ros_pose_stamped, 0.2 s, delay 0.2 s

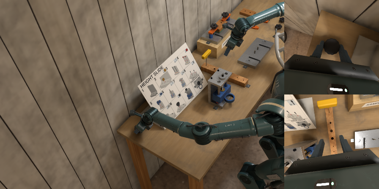R 504 -187 210, 33 2 -94, 9 -100 1, 50. L 700 432 27, 53 6 -85, 11 -99 0, 48. Base. Camera -235 1193 1531, 52 -46 -72, -77 -62 -15
right_pose: {position: {x: 0.5038, y: -0.1872, z: 0.2103}, orientation: {x: -0.984, y: -0.047, z: -0.170, w: 0.005}}
right_gripper: {position: 0.0499}
left_pose: {position: {x: 0.7003, y: 0.4317, z: 0.0270}, orientation: {x: -0.960, y: -0.053, z: -0.275, w: 0.014}}
left_gripper: {position: 0.0475}
base: {forward: 0.0000, left: 0.0000, turn_left: 0.000}

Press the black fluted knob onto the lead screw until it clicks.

right_pose: {position: {x: 0.5036, y: -0.1872, z: 0.2103}, orientation: {x: -0.984, y: -0.047, z: -0.170, w: 0.004}}
left_pose: {position: {x: 0.6800, y: 0.4335, z: 0.0676}, orientation: {x: -0.960, y: -0.051, z: -0.275, w: 0.014}}
left_gripper: {position: 0.0376}
base: {forward: -0.0002, left: 0.0000, turn_left: 0.000}
